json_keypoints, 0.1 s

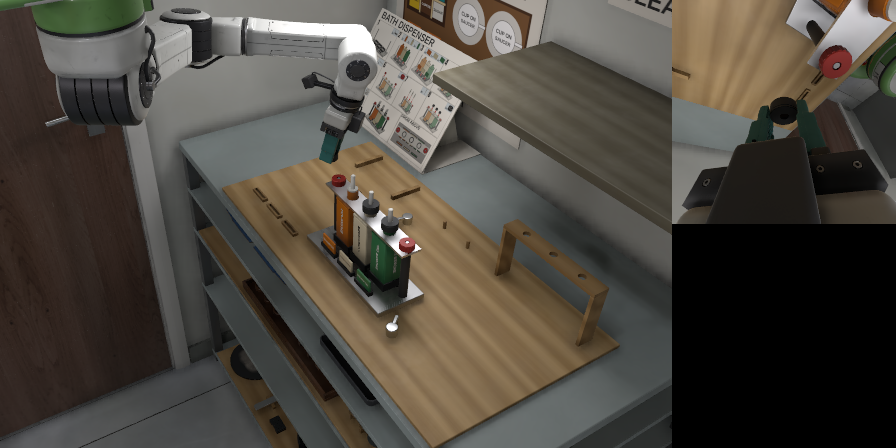R 787 148 178, -15 20 -97, -77 -64 -1, 32. Base. Camera 154 -934 950, 41 68 -61, 86 -51 0
{"arm": {"points": [805.3, 123.2, 294.0, 806.8, 164.1, 178.3, 766.8, 131.1, 177.7]}, "base": [0.0, 0.0, 0.000]}

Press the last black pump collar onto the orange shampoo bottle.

{"arm": {"points": [804.4, 80.6, 320.1, 790.5, 115.9, 204.3, 766.4, 80.6, 204.3]}, "base": [0.1, 0.0, 0.000]}
